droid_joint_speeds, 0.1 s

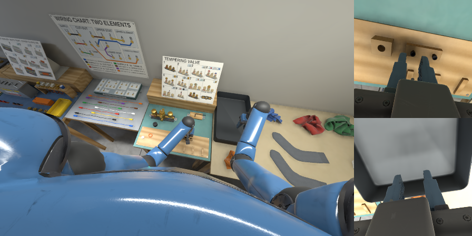R joints 18 20 87 0 -107 -18, 530 -360 141, 0 0 -100, 0 -100 0, 36. L joints -32 7 89 0 -96 32, 420 8 52, 0 0 -100, 0 -100 0, 24. Torso joints 758. Base. Head 11 60. Camera 96 13 882, 49 9 -87, 19 -98 0

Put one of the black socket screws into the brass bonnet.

[0.00, 0.00, 0.00, 0.00, 0.00, 0.00, 0.62, 0.00, 0.00, -0.24, 0.00, 0.24, 0.00, 0.75, 0.000, 0.000, 0.000, 0.00, 0.00, 0.00]
